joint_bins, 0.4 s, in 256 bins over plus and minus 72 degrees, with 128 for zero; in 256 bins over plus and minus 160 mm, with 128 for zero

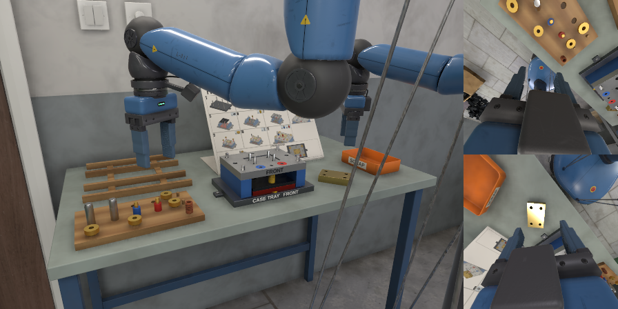R joints -9 -15 116 -3 -98 138, 349 -186 148, 5 -4 -100, -76 64 -7, 76. L joints 28 -6 115 0 -108 0, 353 361 183, 0 0 -100, 47 -88 0, 60. Torso joints 843. Base. Camera -254 520 384, 83 -46 -31, -48 -88 -1

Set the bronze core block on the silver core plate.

132 138 103 132 139 146 205 128 128 129 128 128 128 162 128 128 128 128
